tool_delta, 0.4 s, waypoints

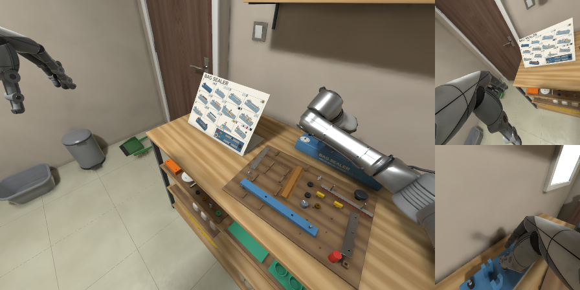R 495 418 591, 18 85 49, 96 -4 -29, 9, tips 15 32 135, 17 69 136, 7 45 78, -11 44 71. L -373 156 356, 0 100 0, -6 0 -100, 104, tips 9 10 133, 25 -112 135, 6 -113 135, -11 -113 131. Base. Camera 569, 0 65 76, 100 0 0

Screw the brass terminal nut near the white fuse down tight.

R504501495500500500504t500498501i499503501m500501504r500500500 L500500500 B500500500
